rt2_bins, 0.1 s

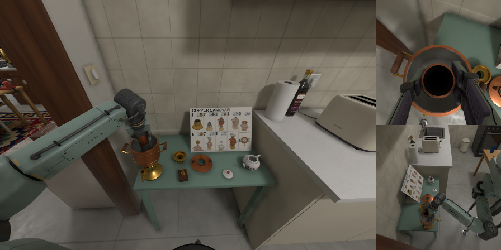R 670 275 268, 41 22 -89, 49 -87 1, 43. Base. Camera 244 10 647, 82 9 -57, 11 -99 0

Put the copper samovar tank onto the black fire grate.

0 128 128 126 128 128 128 199 128 128 128
